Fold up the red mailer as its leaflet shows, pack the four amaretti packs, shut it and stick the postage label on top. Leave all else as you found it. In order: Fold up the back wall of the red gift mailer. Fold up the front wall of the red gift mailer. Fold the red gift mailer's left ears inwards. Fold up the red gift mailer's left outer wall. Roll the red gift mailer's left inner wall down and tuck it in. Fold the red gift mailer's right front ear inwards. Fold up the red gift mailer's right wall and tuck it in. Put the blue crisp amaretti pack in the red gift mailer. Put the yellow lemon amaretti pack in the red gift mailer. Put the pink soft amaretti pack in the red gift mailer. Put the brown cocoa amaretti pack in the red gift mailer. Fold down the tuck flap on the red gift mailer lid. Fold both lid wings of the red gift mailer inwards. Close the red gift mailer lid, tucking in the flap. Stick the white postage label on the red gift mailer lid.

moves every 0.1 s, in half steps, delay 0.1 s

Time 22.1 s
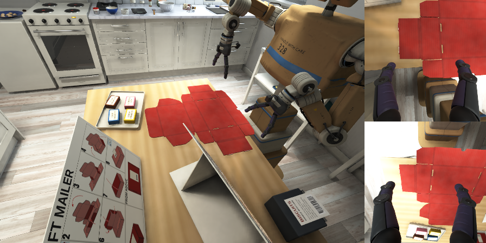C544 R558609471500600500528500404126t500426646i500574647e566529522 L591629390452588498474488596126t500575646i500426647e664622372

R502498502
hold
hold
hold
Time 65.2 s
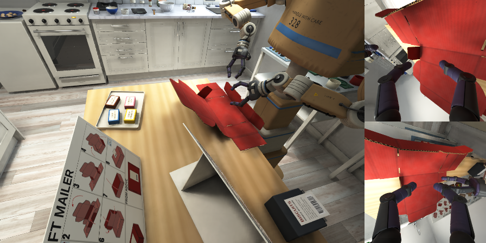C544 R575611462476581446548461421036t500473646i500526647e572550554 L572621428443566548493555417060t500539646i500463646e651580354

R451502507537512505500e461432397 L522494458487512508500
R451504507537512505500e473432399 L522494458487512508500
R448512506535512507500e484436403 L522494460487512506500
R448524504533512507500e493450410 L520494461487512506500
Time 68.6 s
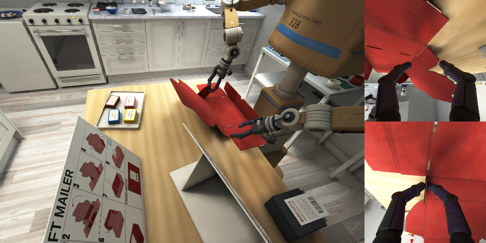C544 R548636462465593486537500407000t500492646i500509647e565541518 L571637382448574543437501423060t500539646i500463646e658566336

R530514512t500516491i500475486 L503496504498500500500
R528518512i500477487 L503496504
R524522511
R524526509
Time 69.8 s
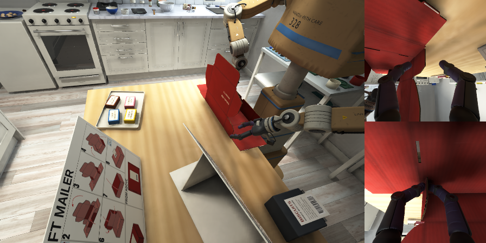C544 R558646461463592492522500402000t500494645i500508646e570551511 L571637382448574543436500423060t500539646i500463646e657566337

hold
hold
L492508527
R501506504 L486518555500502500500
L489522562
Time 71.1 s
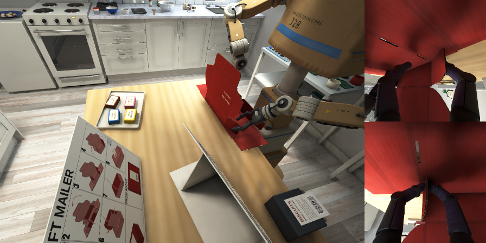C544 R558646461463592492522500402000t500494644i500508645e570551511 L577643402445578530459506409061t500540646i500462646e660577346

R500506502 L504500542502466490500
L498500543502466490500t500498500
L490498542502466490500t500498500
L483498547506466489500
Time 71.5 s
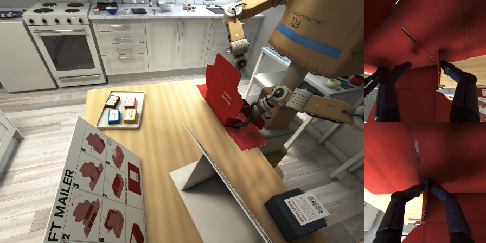C544 R558646461463592492522500402000t500494644i500508645e570551511 L578643409446582517484510402060t500539646i500462646e657583354

L474498554509468491500
L460496558509474493500t500495500
L447496552507480495500t500493500
L437494542506488497500t500492500
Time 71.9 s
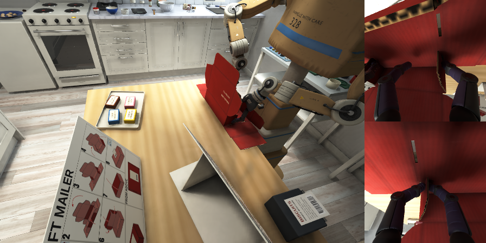C544 R558647461463592492522500402000t500494645i500508645e570551511 L573643419449585509509516402064t500543646i500462646e651588368

L437494525t500494500
L462494514
hold
L500496500t500499500
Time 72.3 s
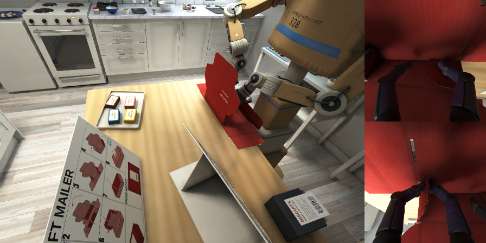C544 R558647462463592492521500402000t500494644i500508645e570551511 L561643425450586508515518403056t500535646i500462646e642587378

R504504501 L506498497t500500499
R504500501 L531498491t500501500
R504494501 L560500483498504502500t500502500
L567500464495516505500t500503500
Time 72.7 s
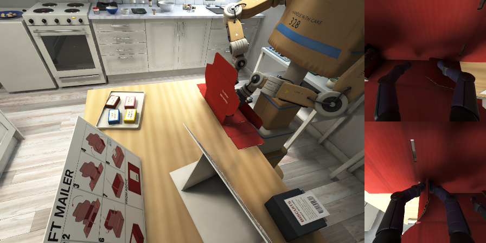C544 R558646462463592492521500402000t500494644i500508645e570551511 L564643424449586508514518403056t500535646i500462646e644587376

L563500444491528507500
L546498443491534509500t500502500
L537490446494534511500
L540466458495526509500
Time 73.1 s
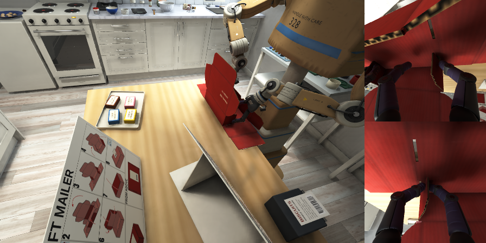C544 R558646462463593492522500402000t500494645i500508645e570551511 L576643414447584513496513401059t500538646i500462646e655586361

L553438464497518505500
L563422475501508504500
L562422485507498503500
L560442497517488504500
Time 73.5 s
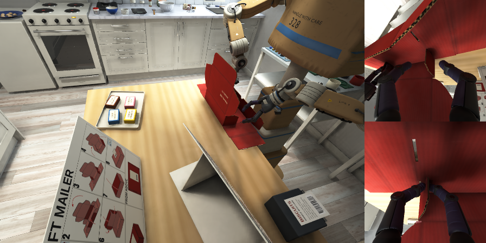C544 R558646461463593492522500402000t500494645i500508645e570551511 L587631406444581519482510402059t500538646i500462646e663579348

L558460508527482506500
L553474514533480507500
L547480515533480507500
L542484514533480507500
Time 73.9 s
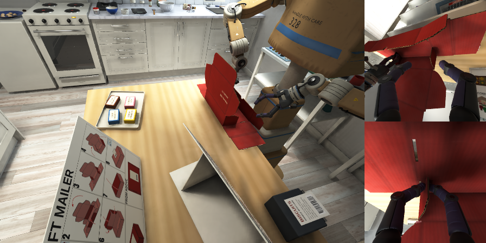C544 R558646461463593492522500402000t500494645i500508645e570551511 L599622407439575526491527404059t500538646i500462646e679576343

L538490513533480507500
L536498513533482507500
L534508511533484505500
L527524508535486505500
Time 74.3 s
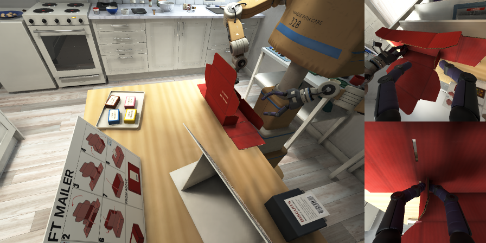C544 R558646461463593492522500402000t500494645i500508645e570551511 L608620410433565536502550413059t500538646i500462646e697573345

L521542505537488505500
L512566500539492502500
L504578497537496503500
R502504502 L491550491522498501500
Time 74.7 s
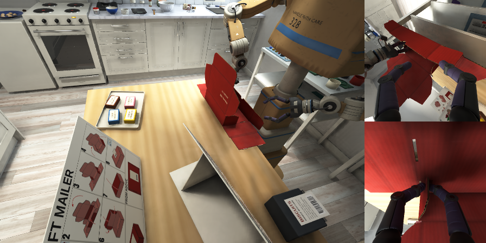C544 R558646461463593492522500402000t500494645i500508645e570551511 L612629411428552546508572431059t500538646i500462646e704572347

R502510502 L482514485508500501500
L465498479502510500500
R501506504 L448496477504522499500
L441498484506530497500
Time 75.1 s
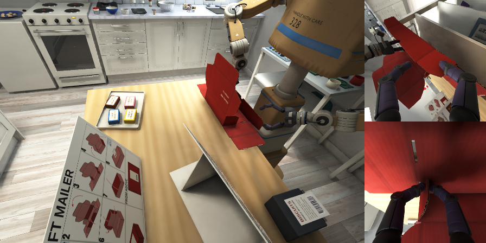C544 R558646461463592492522500402000t500494644i500508645e570552511 L607636408428546552506579439059t500538646i500462646e699574346

L443498496508534497500
L443498512507536495500
L448498528507536491500
L457498541506534487500
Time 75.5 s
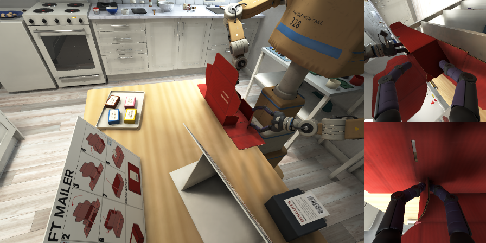C544 R558647461463592492522500402000t500494644i500508645e570552511 L595636407443544570494582444059t500538646i500462646e681576343

L467500549504532485500t500500501
L480502559501530482500
L496504567501528480500
L514508569499524480500
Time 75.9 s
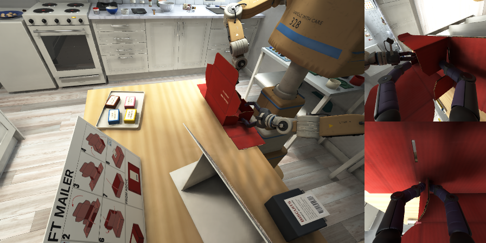C544 R558647461463592492522500402000t500494644i500508645e570552511 L589637417466545582490586449059t500538646i500462646e660578347

L527508561497520480500
L521504535496512486500
hold
L503498504t500500499
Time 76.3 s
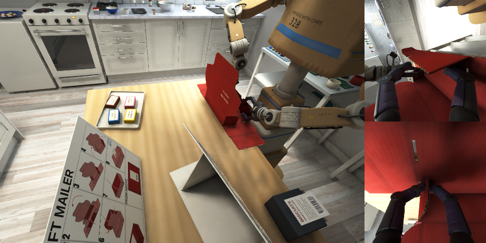C544 R558647461463592492522500402000t500494644i500508645e570552511 L593639428484549586494586449059t500538647i500462646e650579352

hold
hold
Rt500514493i500476487
hold
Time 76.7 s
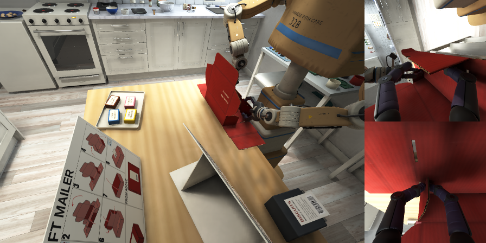C544 R558647461463592492522500402000t500494644i500508645e570552511 L593639429485550585495586449059t500538646i500462646e650579352

hold
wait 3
L494494485501494506500
L483488452501484518500
L486486429500474524500t500500501
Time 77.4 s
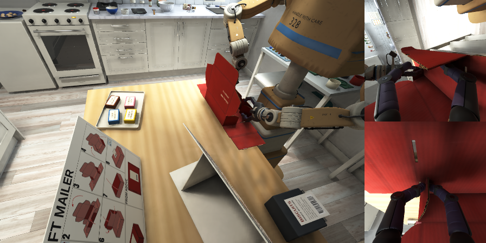C544 R558647461463592492522500402000t500494644i500508645e570552511 L591638426480549585493586449059t500538646i500462646e651579352

L502486431497470521500
L518488441494466513500
L531490449491464505500
L537490460492464499500t500500499
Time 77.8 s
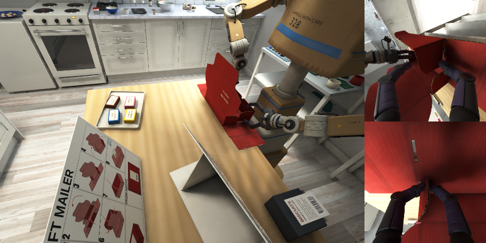C544 R558647461463592492522500402000t500494644i500508645e570552511 L592636411455548575495583444059t500538647i500462646e668577344

L537490466492462497500
L538490470492462497500
L538492472492462497500
L541494474493462497500
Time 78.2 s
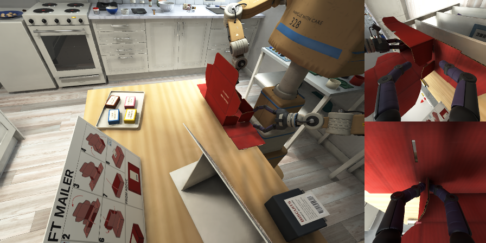C544 R558647461463592492522500402000t500494644i500508645e570552511 L600634403438554557513579440059t500538646i500462646e687573341

L541496476496462499500e560482507
L545500473498462502500e563486515
L551508474499462504500e569494530
L560528481501468506500e565502541
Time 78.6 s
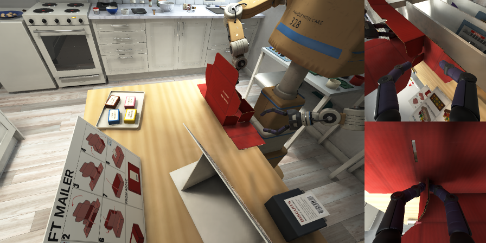C544 R558647461463592492522500402000t500494644i500508645e570551511 L608634396426556537530577444059t500538646i500462646e700569342

L566558492505478507500e549512545
L550584499510490513500
L522600501513500520500
L505580503511506517500
